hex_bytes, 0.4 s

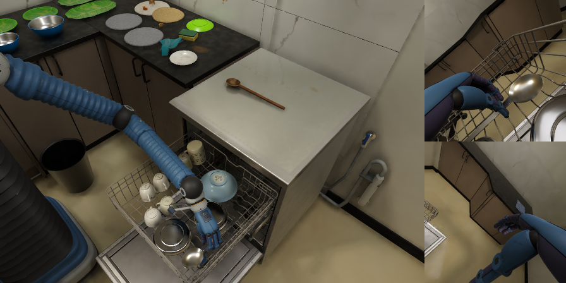R -442 514 236, 0 100 0, 72 0 -70, 116, tips 15 -27 139, 23 111 142, 6 111 142, -11 112 137. L -18 1089 479, 3 97 -24, -61 21 76, 18, tips 15 -25 145, 23 -58 142, 6 -57 142, -10 -56 138. Camera 1439, 0 73 68, 100 -1 0

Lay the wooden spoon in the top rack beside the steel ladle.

7FF80080080080080000080080080080080080080080080080080080088079F4B3800800800B087F384A8007FE7BC80C8007AE80B80078D800
